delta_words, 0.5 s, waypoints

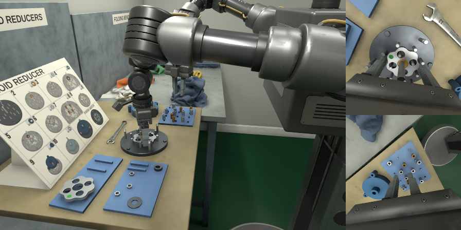R 26 349 966, 0 100 0, 86 0 -51, 25. L -104 431 728, 0 100 0, -24 0 97, 84. Base. Camera 1306, 0 43 90, 100 0 0

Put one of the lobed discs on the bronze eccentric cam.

R right 0 L right 0 open 15 B500500500
